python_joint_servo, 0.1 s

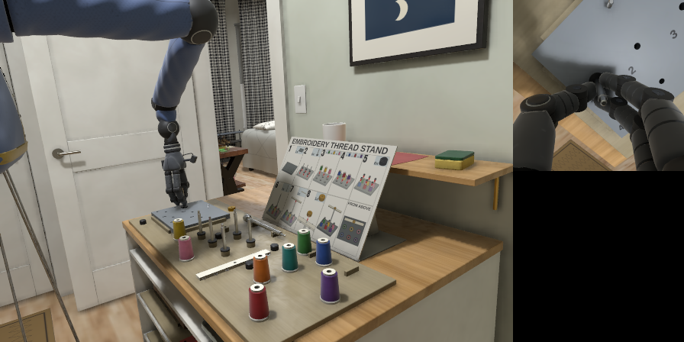R joints 92 -5 -118 96 -69 -1 -43, 605 176 62, 2 -13 -99, -60 -79 9, 0, tips 0 -12 176, 15 10 178, -15 5 176. Torso joints 820. Camera 344 -1099 422, 40 89 -21, 90 -42 -8
arm.servo_j([1.597, -0.091, -2.065, 1.668, -1.207, -0.020, -0.747])
arm.gripper.move(0.000)
arm.move_thumb(0.000, -0.012, 0.176)
arm.move_index(0.015, 0.010, 0.178)
arm.move_middle(-0.015, 0.005, 0.176)
torso.move(0.820)

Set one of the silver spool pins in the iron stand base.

arm.servo_j([1.597, -0.092, -2.066, 1.667, -1.207, -0.021, -0.748])
arm.move_thumb(0.000, -0.011, 0.176)
arm.move_index(0.015, 0.009, 0.178)
arm.move_middle(-0.015, 0.005, 0.177)
